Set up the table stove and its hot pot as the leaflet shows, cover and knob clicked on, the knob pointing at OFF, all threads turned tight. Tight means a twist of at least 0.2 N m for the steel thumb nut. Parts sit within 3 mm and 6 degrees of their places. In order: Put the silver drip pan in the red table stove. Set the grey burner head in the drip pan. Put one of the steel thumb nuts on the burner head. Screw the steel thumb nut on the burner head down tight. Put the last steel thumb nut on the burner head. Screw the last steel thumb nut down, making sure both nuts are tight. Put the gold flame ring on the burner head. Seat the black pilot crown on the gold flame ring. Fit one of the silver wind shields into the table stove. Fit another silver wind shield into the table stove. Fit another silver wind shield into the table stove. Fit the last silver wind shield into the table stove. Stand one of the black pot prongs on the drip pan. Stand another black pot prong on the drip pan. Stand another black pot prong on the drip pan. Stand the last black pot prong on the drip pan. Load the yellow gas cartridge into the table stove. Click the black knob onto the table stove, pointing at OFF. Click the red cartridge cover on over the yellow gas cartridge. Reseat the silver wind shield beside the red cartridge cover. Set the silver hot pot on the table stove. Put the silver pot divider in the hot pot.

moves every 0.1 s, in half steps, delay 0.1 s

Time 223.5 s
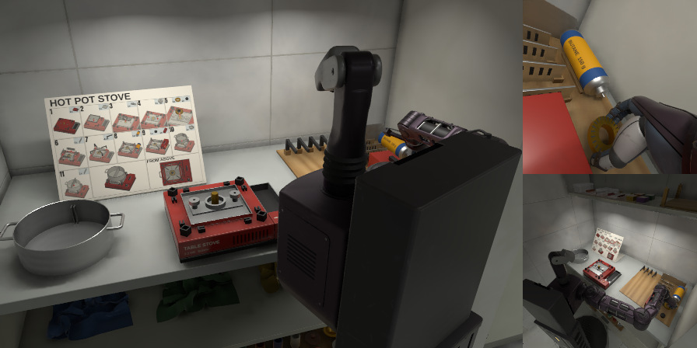C529 R626661551500600500572500570051t513508605i520572606m505572605r491534554l482533549e630611469

Ri499489499r500500498l501500498
Rr500500498
Rr500500498l500500498
Rt500518497r500500498l500500498
hold
Rr500501498l500501498
hold
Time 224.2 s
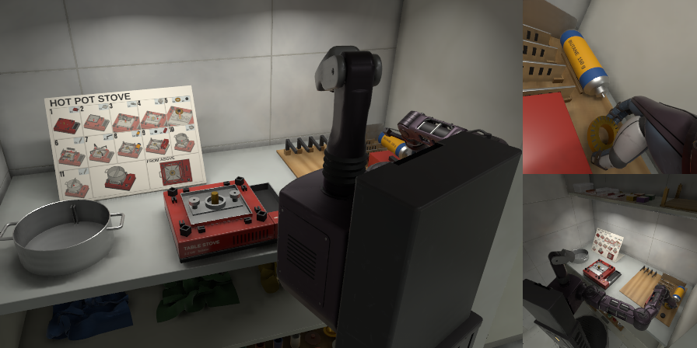C529 R626661551500600500572500570050t513508604i520571605m505570605r492534550l482533545e630611469

hold
Rt501518498r500501498l500501499
hold
R498488498
R498472498
R496456497
R493442495500498500500
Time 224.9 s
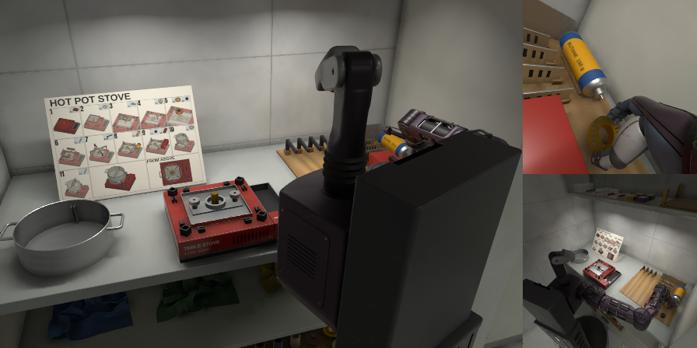C529 R626659551500600500572500570050t513508604i520570605m505570605r492535547l482535543e630611469

R491436495
R491436493500496500500
R465434477500488500500e506446485
R432430452500476500500e511418467
R408430436500468500500e510420461
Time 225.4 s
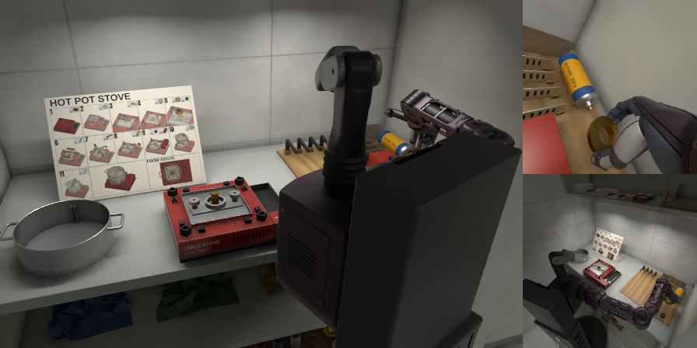C529 R623644549500600500569500573050t513508604i520570605m505570605r492535547l482535543e631605467

R399434429500466500500e506426460
R400440427500464502500e500428462
R400442427498464502500e489416462
R398444426498462502500e480406461
R393448428500462502500e468402459
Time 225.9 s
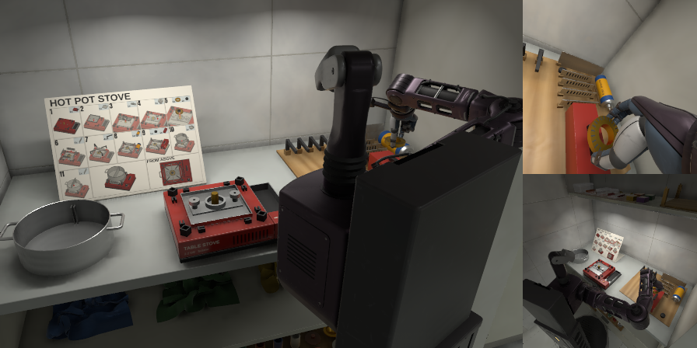C529 R598628531501600500544499590049t513508604i520570605m505570605r492535547l482535543e632584457

R391454429500460502500e459404460
R387460429500456502500e466432473
R385468432498454502500e479464493
R382476434498452502500
R382484434500450502500
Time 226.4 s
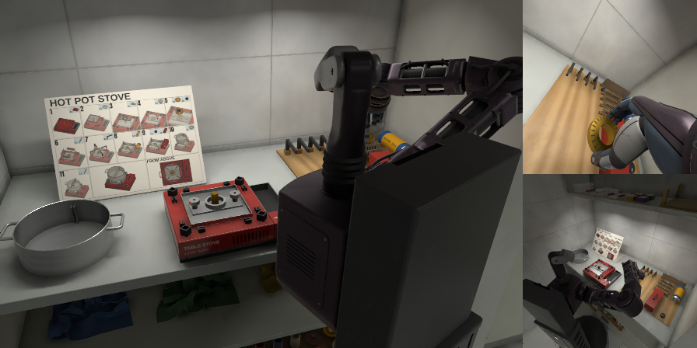C529 R567616511501600500504500600048t513509604i520570605m505569605r492535547l482535543e622563452

R380488434499448504500e474494539
R378492438499448504500
R377498441500450502500
R375508445500450502500
R372516449498452502500e419474559
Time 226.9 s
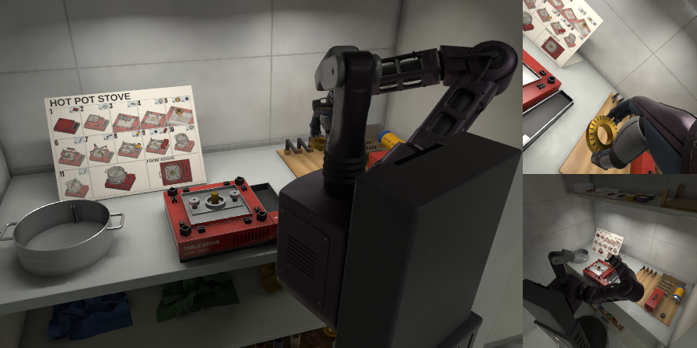C529 R540615497502600501464500593048t513509604i520570605m505569605r492535547l482535543e613558459

R375524457497454504500e414498578
R376532464499454504500e406516589
R375540467499456504500e397532594
R375546471499460504500e392548591
R378548474499462504500e391560581
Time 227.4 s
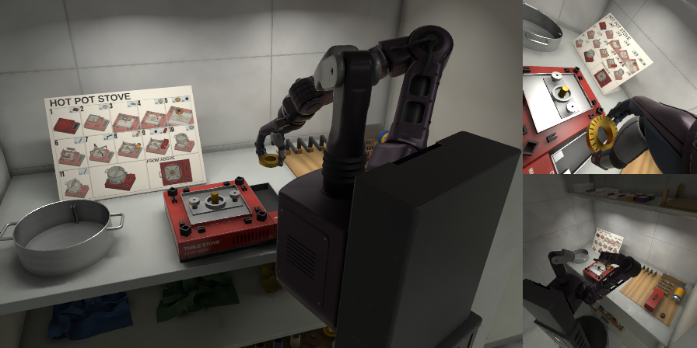C529 R505624485502600500427501568048t513509604i520570605m505569605r492535547l482535543e581559483

R384548477499464504500e395552557
R402540480499468504500e408538533
R420532482500474502500e429546532
R443520488502482502500e455558534
R462512494502488502500e474556528
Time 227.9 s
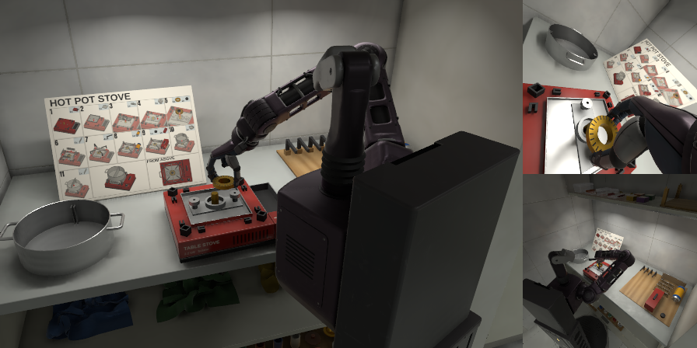C529 R479635479502600500411502545048t513509604i520570605m505569605r492535547l482535543e559572494

R482506499e489538519
R492500499e497514508
hold
R499498496500500502500
R500498498
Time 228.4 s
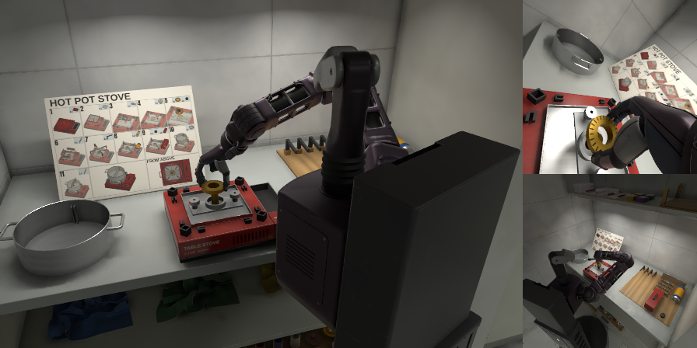C529 R476636479501600500409501542048t513509604i520570605m505569605r492535547l482535543e557576496

hold
hold
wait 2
R501498496
hold
R501498496
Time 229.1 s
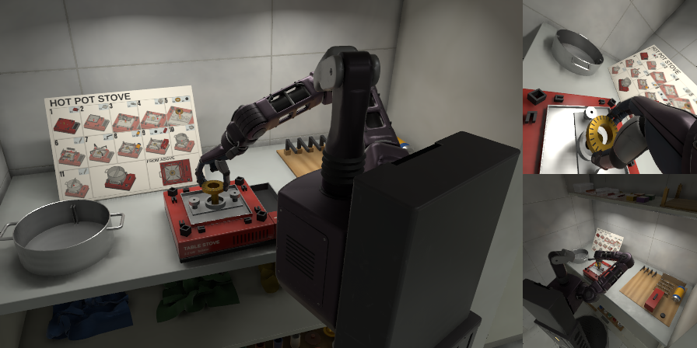C529 R476636479500600500409500542048t513509604i520570605m505569605r492535547l482535543e558576496

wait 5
R500506500504500499500
R499514504e495512505
R500520502504500499500e495516507
R500522502e493520507
R500524498e495520507
